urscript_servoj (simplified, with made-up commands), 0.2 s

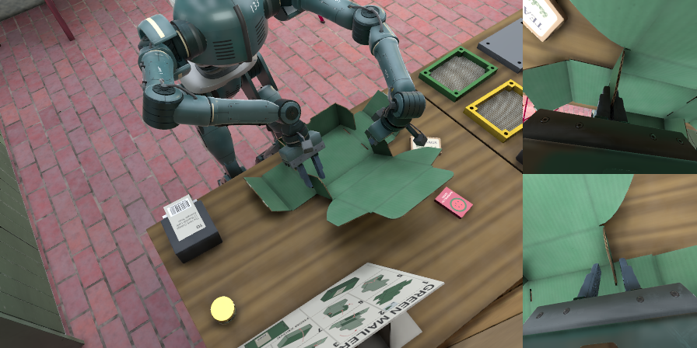R joints 108 22 -118 101 -115 61 -91, 556 -70 62, 57 1 -82, 0 -100 -1, 34. L joints 91 13 -92 43 -78 105 -148, 560 146 65, -32 0 -95, 1 -100 0, 2. Torso joints 308. Base. Camera 970 -435 957, -49 24 -84, 57 82 -9
right: servoj([1.8845, 0.3864, -2.0561, 1.7588, -1.9986, 1.0612, -1.5872])
right: rq_move(176)
left: servoj([1.5832, 0.2246, -1.6117, 0.7439, -1.3648, 1.8342, -2.5884])
left: rq_move(250)
set_torso([0.308])
set_base([0.000, 0.000, 0.0000])

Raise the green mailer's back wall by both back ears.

right: servoj([1.8865, 0.3960, -2.0551, 1.7853, -1.9955, 1.0686, -1.5757])
left: servoj([1.5832, 0.2320, -1.6099, 0.7573, -1.3655, 1.8248, -2.5806])
left: rq_move(255)
set_base([0.000, 0.000, -0.0002])
